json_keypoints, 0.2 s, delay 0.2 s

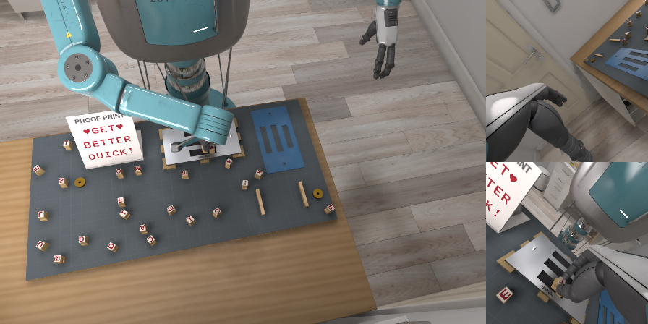R 427 7 64, 14 0 -99, -99 1 -14, 2, tips 15 34 124, 16 59 125, 7 44 63. L 311 482 171, 0 0 -100, -100 0 0, 96, tips 15 12 123, 21 -106 124, 4 -106 125. Base. Camera 868 -30 876, -41 14 -90, 22 97 5
{"right": {"points": [410.0, 7.9, 182.7, 438.3, 7.4, 65.6, 416.2, 7.6, 62.4], "thumb": [15.2, 34.2, 124.0], "index": [15.9, 59.0, 125.2], "middle": [6.5, 44.2, 63.1]}, "left": {"points": [310.8, 482.0, 290.5, 252.7, 481.9, 170.6, 368.7, 481.9, 170.5], "thumb": [15.1, 11.9, 123.1], "index": [21.2, -105.6, 124.3], "middle": [4.1, -106.2, 125.3]}, "base": [0.0, 0.0, 0.000]}

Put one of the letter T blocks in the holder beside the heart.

{"right": {"points": [412.4, 14.4, 179.9, 439.4, 13.0, 62.5, 419.7, 13.8, 59.7], "thumb": [16.4, 46.5, 120.3], "index": [17.6, 47.5, 121.3], "middle": [6.4, 44.2, 62.9]}}
